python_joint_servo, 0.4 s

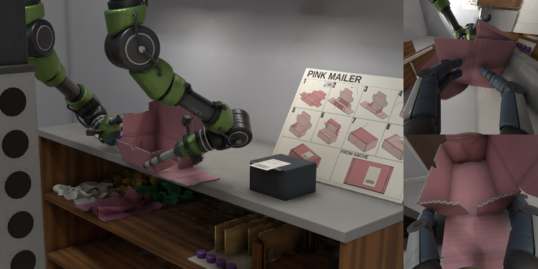R joints 14 0 58 40 -114 -33, 340 -97 30, 12 85 -51, 99 -14 0, 126, tips 0 -76 145, 12 75 146, -12 74 147. L joints 23 0 54 50 -83 -131, 362 110 67, 5 -100 7, 1 -7 -100, 29, tips 0 24 145, 12 -23 146, -12 -23 146. Torso joints 827. Base. Camera -735 -1424 476, 65 73 -21, 75 -67 0
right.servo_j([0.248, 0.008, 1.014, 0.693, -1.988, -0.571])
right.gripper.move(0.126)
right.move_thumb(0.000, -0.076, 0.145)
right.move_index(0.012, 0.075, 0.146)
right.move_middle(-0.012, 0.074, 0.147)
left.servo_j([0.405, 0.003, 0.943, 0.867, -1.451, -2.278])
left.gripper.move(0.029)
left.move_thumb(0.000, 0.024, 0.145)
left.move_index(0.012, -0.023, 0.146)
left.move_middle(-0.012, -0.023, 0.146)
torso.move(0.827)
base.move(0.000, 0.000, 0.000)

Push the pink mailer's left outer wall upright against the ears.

right.servo_j([0.238, 0.015, 1.006, 0.700, -1.981, -0.564])
right.gripper.move(0.119)
right.move_thumb(0.000, -0.075, 0.146)
right.move_index(0.012, 0.073, 0.147)
right.move_middle(-0.012, 0.073, 0.148)
left.servo_j([0.399, 0.004, 0.940, 0.873, -1.450, -2.275])
left.gripper.move(0.039)
left.move_thumb(0.000, 0.033, 0.147)
left.move_middle(-0.012, -0.023, 0.147)
